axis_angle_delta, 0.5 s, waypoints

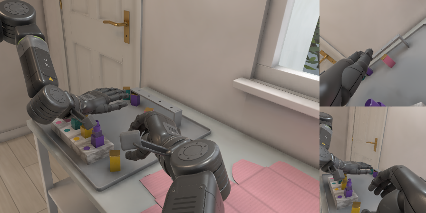R 430 -185 159, -8 71 -70, 66 57 50, 36, tips 15 21 124, 21 72 125, 4 72 125, -12 73 122, -28 75 109. L 515 57 73, 42 22 -88, -87 -17 -46, 30, tips 55 -104 74, 27 -143 97, 5 -154 102, -17 -144 97, -40 -123 85. Base. Camera 149 -551 472, 62 65 -44, 74 -67 5

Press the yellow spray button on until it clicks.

right position: 0.1 0.0 -0.1; rotation: -0.02 0.97 -0.22 0.1; gripper: 3.7; thumb: 0.0 0.0 0.0; index: 0.0 0.0 0.0; middle: 0.0 0.0 0.0; ring: 0.0 0.0 0.0; little: 0.0 0.0 0.0
left position: 0.0 2.3 -1.1; rotation: 0.99 0.13 0.00 2.3; gripper: 3.0; thumb: 0.0 0.0 0.0; index: 0.0 0.0 0.0; middle: 0.0 0.0 0.0; ring: 0.0 0.0 0.0; little: 0.0 0.0 0.0
base: 0.0 0.0 0.0
